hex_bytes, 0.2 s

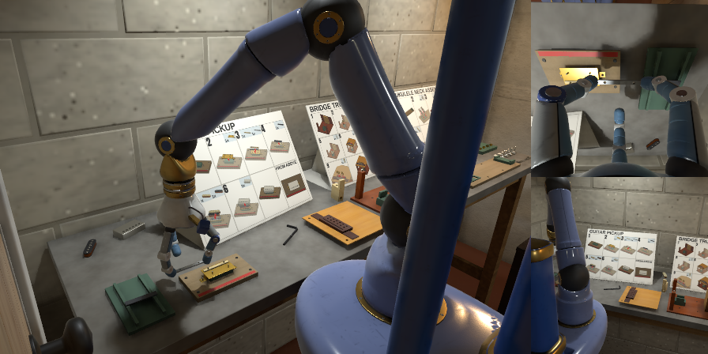R -157 454 652, 0 100 -1, -99 0 -13, 65, tips 0 -43 147, 35 22 147, -31 18 146. Base. Camera 529, 1 38 92, 100 -2 0

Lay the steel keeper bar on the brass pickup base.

6D262C83D81381F7E2A688008008008107F57FC800800800800800800
